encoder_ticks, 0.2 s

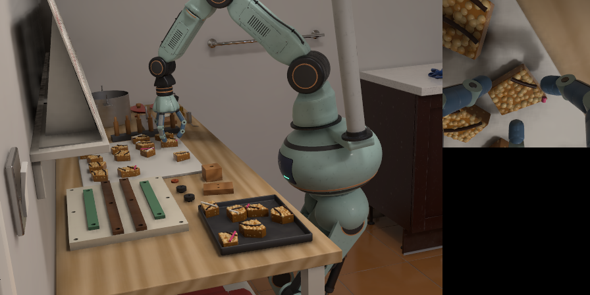R joints 32 34 101 6 40 -157, 417 -270 899, 0 0 -100, -52 86 0, 58, tips 0 -37 147, 32 18 147, -32 19 147. Torso joints 284. Base. Camera 566 1704 1418, -16 -95 -28, -98 19 -6
2411,2430,3195,2116,2501,258,58,0,-37,147,32,18,147,-32,19,147,284,0,0,2048

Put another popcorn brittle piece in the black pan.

2410,2446,3196,2118,2483,256,59,0,-38,147,32,19,147,-33,19,147,284,0,0,2048
